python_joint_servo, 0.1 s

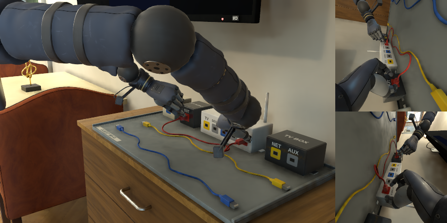R joints 91 58 -125 76 14 26 11, 660 -331 915, 77 4 -64, 1 100 8, 16, tips 15 28 124, 15 73 126, 6 44 69, -10 41 60, -22 40 56. L joints 82 19 -108 78 44 -14 -4, 667 -49 914, 68 -7 -73, -1 99 -11, 14, tips 14 -26 124, 15 -68 126, 7 -43 69, -10 -41 61, -21 -39 56. Torso joints 716. Base. Camera -27 -876 1247, 59 75 -29, 79 -61 0
right.servo_j([1.597, 1.006, -2.190, 1.334, 0.241, 0.458, 0.195])
right.gripper.move(0.016)
right.move_thumb(0.015, 0.028, 0.124)
right.move_index(0.015, 0.073, 0.126)
right.move_middle(0.006, 0.044, 0.069)
right.move_ring(-0.010, 0.041, 0.060)
right.move_little(-0.022, 0.040, 0.056)
left.servo_j([1.439, 0.327, -1.883, 1.358, 0.763, -0.236, -0.071])
left.gripper.move(0.014)
left.move_thumb(0.014, -0.026, 0.124)
left.move_index(0.015, -0.068, 0.126)
left.move_middle(0.007, -0.043, 0.069)
left.move_ring(-0.010, -0.041, 0.061)
left.move_little(-0.021, -0.039, 0.056)
torso.move(0.716)
base.move(0.000, 0.000, 0.000)

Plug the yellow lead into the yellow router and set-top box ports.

right.servo_j([1.622, 1.071, -2.173, 1.462, 0.270, 0.272, 0.216])
right.move_thumb(0.015, 0.027, 0.124)
right.move_index(0.015, 0.068, 0.126)
right.move_middle(0.006, 0.045, 0.070)
right.move_ring(-0.010, 0.040, 0.065)
right.move_little(-0.021, 0.040, 0.058)
left.servo_j([1.321, 0.358, -1.682, 1.454, 0.560, -0.487, 0.040])
left.move_thumb(0.015, -0.026, 0.124)
left.move_middle(0.007, -0.043, 0.071)
left.move_ring(-0.010, -0.040, 0.064)
left.move_little(-0.021, -0.040, 0.058)
